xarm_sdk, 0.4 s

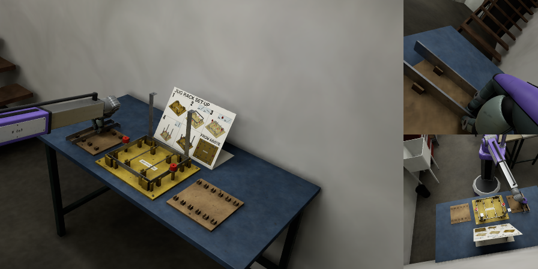R 651 494 25, 0 0 -100, -37 93 0, 0, tips 15 40 122, 20 54 121, 4 54 123, -13 54 120, -28 53 107. Base. Camera 181 -1306 1105, 46 73 -50, 87 -49 9
arm.set_servo_cartesian([650.7, 494.2, 24.5, -179.9, 0.0, -158.4])
arm.set_gripper_position(0)
arm.move_thumb(15.2, 40.3, 121.6)
arm.move_index(20.3, 54.3, 120.9)
arm.move_middle(4.0, 54.5, 122.9)
arm.move_ring(-13.0, 54.1, 120.1)
arm.move_little(-27.9, 53.2, 106.9)
base.move(0.0, 0.0, 0.0)

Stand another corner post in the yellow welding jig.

arm.set_servo_cartesian([651.4, 484.8, 66.1, -178.1, 1.3, -159.8])
arm.move_thumb(16.3, 52.3, 117.0)
arm.move_index(20.5, 51.1, 120.4)
arm.move_middle(4.2, 51.4, 121.5)
arm.move_ring(-12.0, 50.7, 118.7)
arm.move_little(-27.8, 52.9, 107.1)
